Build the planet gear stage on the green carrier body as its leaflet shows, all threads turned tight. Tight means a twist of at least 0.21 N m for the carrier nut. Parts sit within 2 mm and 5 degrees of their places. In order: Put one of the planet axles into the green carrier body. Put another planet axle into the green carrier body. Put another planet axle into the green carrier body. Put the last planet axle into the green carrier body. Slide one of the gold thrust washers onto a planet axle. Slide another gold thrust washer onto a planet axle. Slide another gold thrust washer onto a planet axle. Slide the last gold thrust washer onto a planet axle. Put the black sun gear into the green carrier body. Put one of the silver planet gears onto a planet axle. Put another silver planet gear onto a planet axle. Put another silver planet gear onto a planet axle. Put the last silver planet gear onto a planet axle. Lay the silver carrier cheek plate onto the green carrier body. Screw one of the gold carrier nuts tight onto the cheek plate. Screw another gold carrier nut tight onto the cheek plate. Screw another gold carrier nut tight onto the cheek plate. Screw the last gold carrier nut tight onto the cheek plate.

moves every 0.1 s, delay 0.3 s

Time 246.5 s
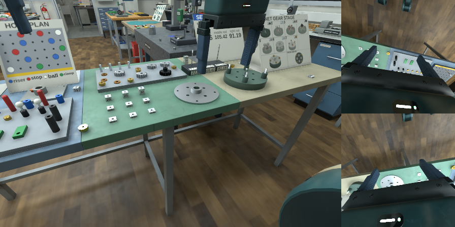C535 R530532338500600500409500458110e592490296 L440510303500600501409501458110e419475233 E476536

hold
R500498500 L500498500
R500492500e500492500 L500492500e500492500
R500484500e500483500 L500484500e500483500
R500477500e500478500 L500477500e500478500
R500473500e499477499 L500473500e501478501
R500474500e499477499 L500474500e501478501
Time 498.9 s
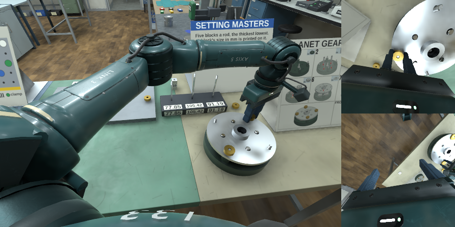C543 R609530269500600500414500550110e609487194 L566595344502600500412502453026e491539331 E530543

L500500500500502500512
hold
hold
hold
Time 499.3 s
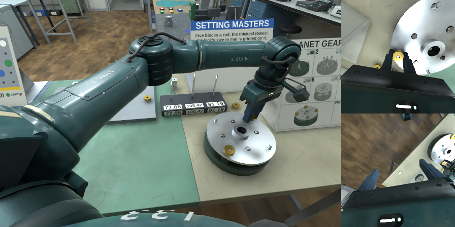C543 R609530269500600500414500550110e609487194 L566595344502600500411501454027e491539331 E530543

L500496500
L500488500
L489481501500497500500
L471479502500492500500
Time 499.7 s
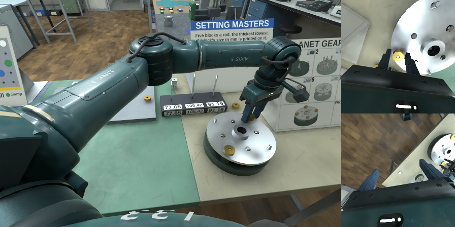C543 R609530269500600500414500550110e609487194 L566595344502600500410501456038e491539331 E530543

L453484503500486500500
L442492503500482500500
L437497503499480500500
L437500503499479501500
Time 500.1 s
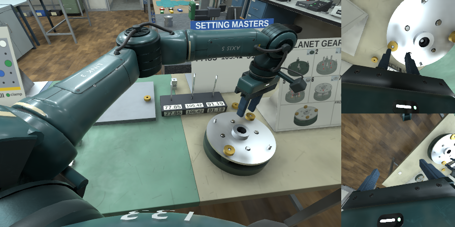C543 R609530269500600500414500550110e608487194 L558588344502600501414502449038e485536333 E530543

L437501503499479501500
L437501502499480501500
L436500502499480500504
L436500503499480501500
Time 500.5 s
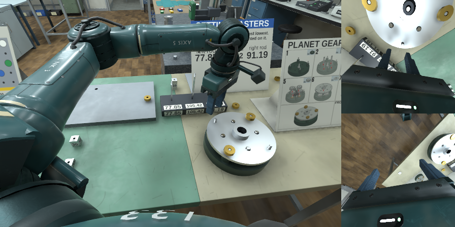C543 R609530269500600500414500550110e609487194 L532586345502600501432502426038e459535340 E530543

L437501503499480501500
L437501502499480501500
L437501502499480501500e445500473
L437501503499480501500
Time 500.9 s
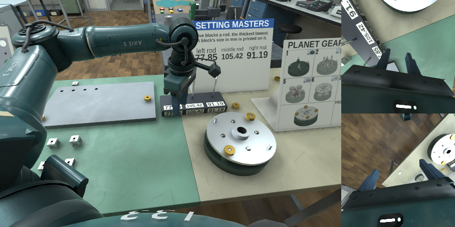C543 R609530269500600500414500550110e609487194 L506586347502600500456501410042e433536337 E530543

L438500503500480500500
L437500503500481500500
L438500502499481501500
L438501503499480501500
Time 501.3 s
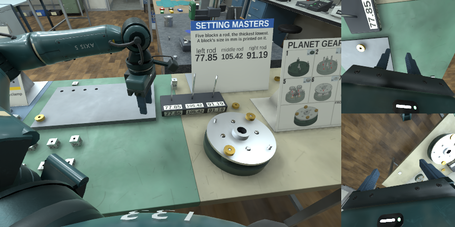C543 R609530269500600500414500550110e609487194 L479586348501600500485500401042e409537326 E530543

L438501503499480501500
L438500503499481500500
L438500503500481500500
L438500503500480501500e484506463
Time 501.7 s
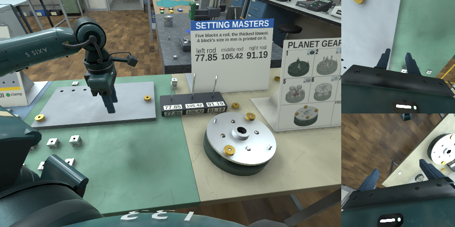C543 R609530269500600500414500550110e609487194 L452587349501600500514500401042e392539308 E530543

L438500503500480501500e488507467
L438500503500481501500e490506471
L438501503500480500500
L438502503499479500500
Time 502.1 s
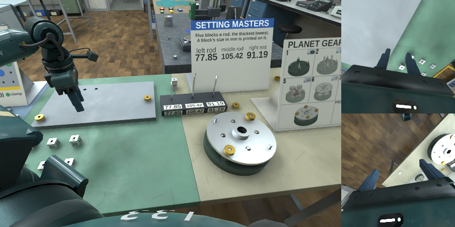C543 R609530269500600500414500550110e608486194 L425586350502600500542499409042e382540291 E530543

L442503503499480501500
L448507503500481501500e498501490
L459513502500486501500e499503494
L473519501500493501500
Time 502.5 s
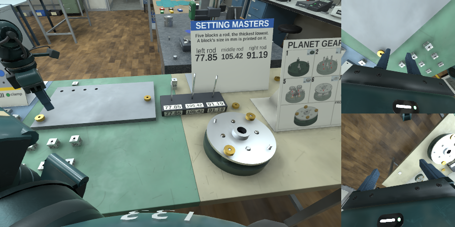C543 R609530269500600500414500550110e609487194 L398587352502600499567498425042e379542280 E530543

L486517501
L495509500
hold
hold
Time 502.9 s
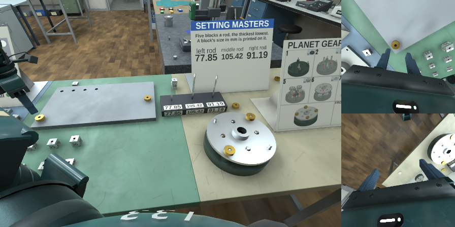C543 R609530269500600500414500550110e609487194 L383593352501600499578498438042e378543277 E530543

hold
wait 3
L500512505
L501524508
L501529506500501500500
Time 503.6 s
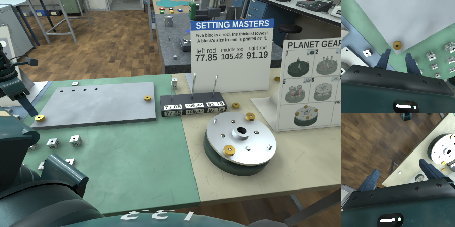C543 R609530269500600500414500550110e609487194 L382594352501600499578499438042e378543277 E530543

L500525502
L500515500
L500505500500500500475
hold
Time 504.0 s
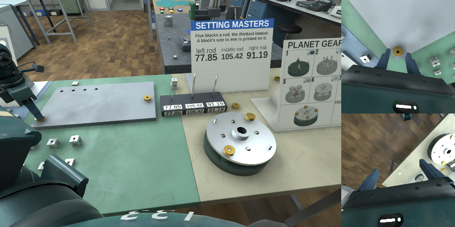C543 R609530269500600500414500550110e609487194 L383602354501600499578499437042e379542279 E530543

hold
hold
L500499500
L500495500
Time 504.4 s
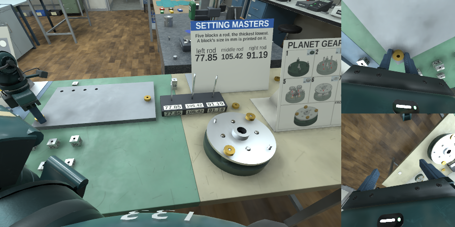C543 R609530269500600500414500550110e609487194 L383606354501600499578499437029e379542280 E530543

L501487500e500504498
L505471499
L512457498500499500500
L529458494500493500500
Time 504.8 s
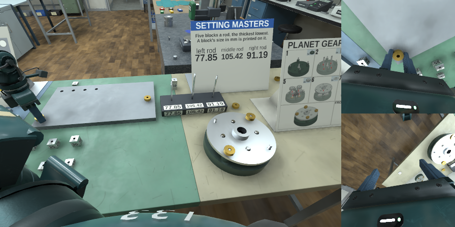C543 R609530269500600500414500550110e609487194 L383606354501600499578499437028e379542280 E530543

L546469490500488500500e500502500
L556484488499485500500
L560494488499485500500
L562500487499485500500
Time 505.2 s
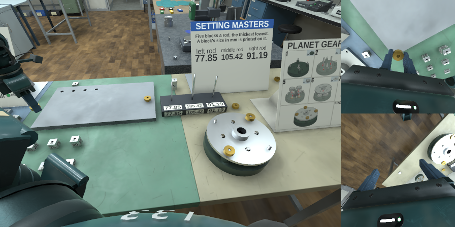C543 R609531269500600500414500550110e609487194 L389591353501600500580499440028e379543279 E530543

L562501487500485500500
L562500487500485500500e508501523
L563500487500485499500
L563500488500486499500
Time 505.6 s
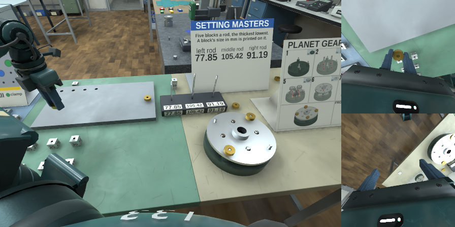C543 R609530269500600500414500550110e609487194 L413586348501600500591499459028e379542282 E530543

L562501487500486500500
L561500487500485500500
L561500487499485499500
L561500488499485499500
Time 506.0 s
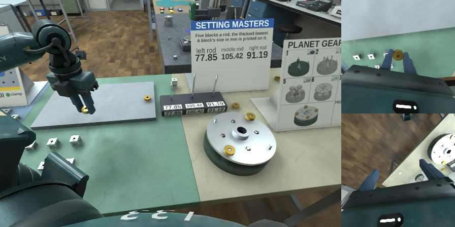C543 R609530269500600500414500550110e609486194 L440586343501600500598499479028e383541293 E530543

L561500488500485500500
L562500487500485500500e546492544
L562500487500485500500e551491541
L561499488501485499500e556493536
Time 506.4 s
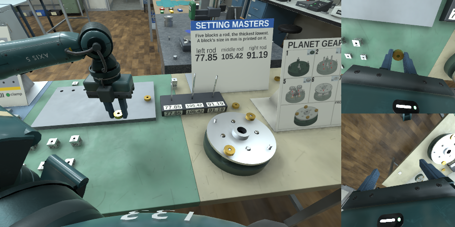C543 R609530269500600500414500550110e609486194 L466586337501600499600499501028e395539312 E530543

L561500488500486499500e558493530
L561500488500485499500e561495525
L561499488500485500500e562496520
L561499487500485500500e563496514
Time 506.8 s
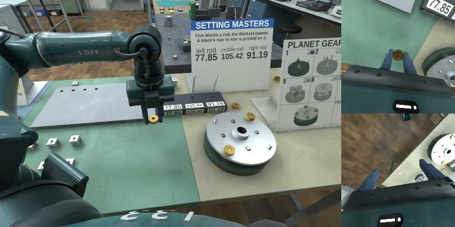C543 R609530269500600500414500550110e609487194 L492586332501600500597499522028e417536330 E530543

L561501487500485500500e565495507
L562500488501485499500
L562499488501486499500
L561499488500486499500
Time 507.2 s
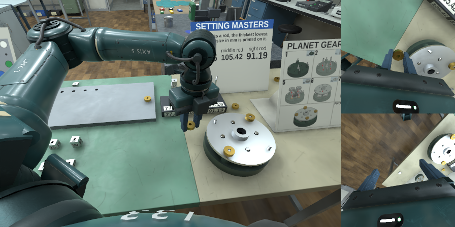C543 R609531269500600500414500550110e609487194 L518587326501600499590500543028e444534339 E530543

L561500488500485499500
L561500488500485499500
L558500489501486499500
L547503491501489499500
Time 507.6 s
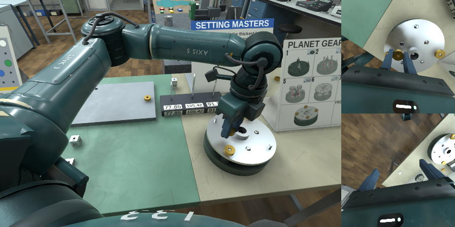C543 R609530269500600500414500550110e608486194 L545586320500600499579500561028e471532338 E530543

L533506494500492499500
L517505498
hold
hold
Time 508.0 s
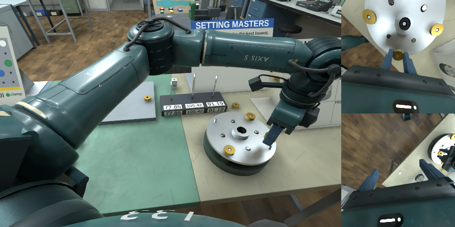C543 R609530269500600500414500550110e608486194 L568586315501600500566500575028e494532329 E530543

hold
hold
hold
hold
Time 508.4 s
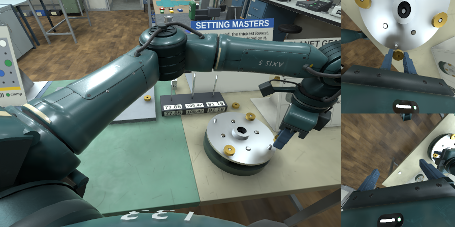C543 R609530269500600500414500550110e609486194 L573588315501600499563500577028e498533326 E530543

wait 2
L499500500
L497501500
L495502500
L495502500501500500500
L495502501
L495502500
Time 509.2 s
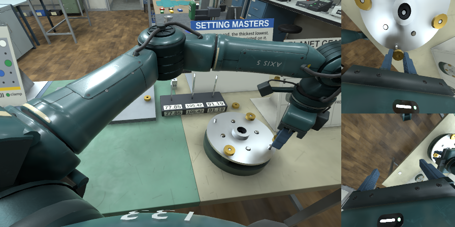C543 R609530269500600500414500550110e608487194 L572588315501600499563500577028e497533327 E530543

L496503500
L499504500
L500504500
L500504500
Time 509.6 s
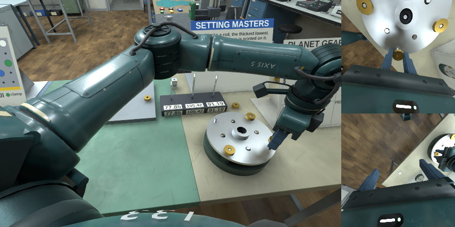C543 R609530269500600500414500550110e609487194 L570589315501600500563499577028e495534328 E530543

L500505500
L500505500
L500504500
L500504500
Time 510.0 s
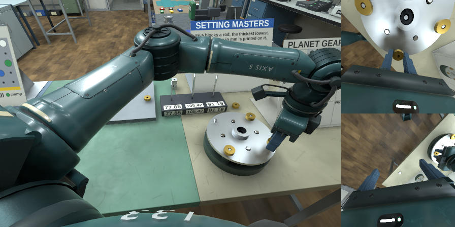C543 R609530269500600500414500550110e608487194 L570591315501600500563499577028e495534328 E530543

L500505500
L500505500
hold
hold
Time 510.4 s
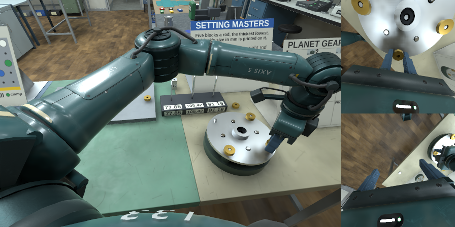C543 R609530269500600500414500550110e609487194 L570593315501600500563499577028e495535328 E530543

L500500500
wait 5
L501500500500522500500
L501501500500544500500
L501501500500554499500
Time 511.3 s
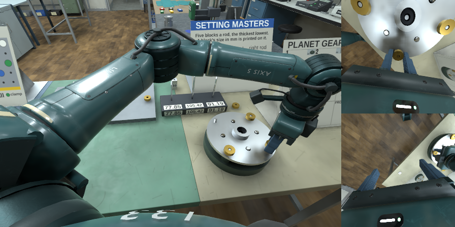C543 R609530269500600500414500550110e609487194 L570593315501600500563499577028e495536328 E530543

L501501501500555500500
L501501501500554500500
L501501501500554499500
L501501501500555499500
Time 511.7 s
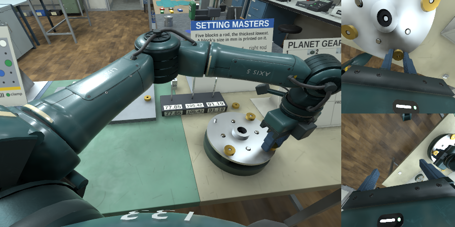C543 R609530269500600500414500550110e609487194 L570593315502600500596498527028e495536329 E530543

L502501501500555499500
L502501500500555499500
L502501500500555499500
L502501500500555499500
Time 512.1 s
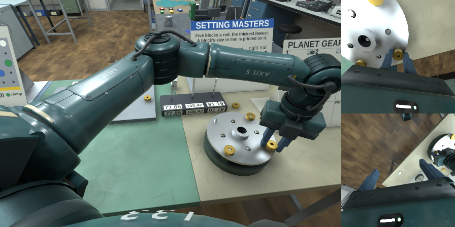C543 R609530269500600500414500550110e609487194 L570593315501600499586498449028e495537329 E530543

L502501500500554499500
L502501500500554499500
L502501500500555500500
L502501500500555500500
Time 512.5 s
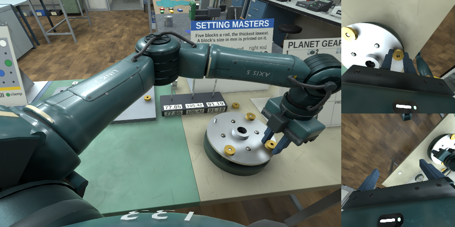C543 R609530269500600500414500550110e609487194 L570593315501600499523499403028e495538329 E530543

L502501500500555499500
L502501499500555499500
L502501499500555500500
L502501499499555500500
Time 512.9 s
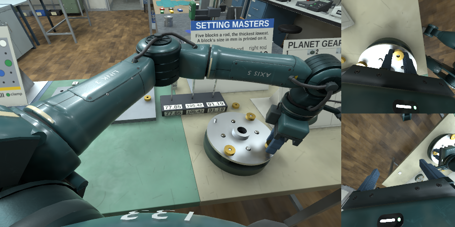C543 R609530269500600500414500550110e609487194 L570593315500600499446500416028e495538328 E530543

L502501499499555500500
L502501499500555500500
L501501499500555500500
L501501499500555500500
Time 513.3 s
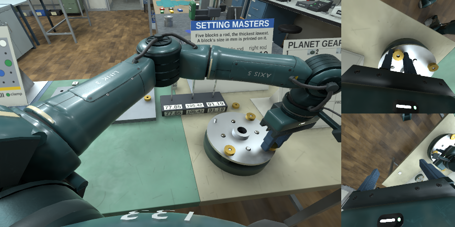C543 R609530269500600500414500550110e609487194 L570593315500600500402500480028e495538328 E530543

L501501499500555500500
L501501499500555500500
L501501499500555500500
L501501499500555500500
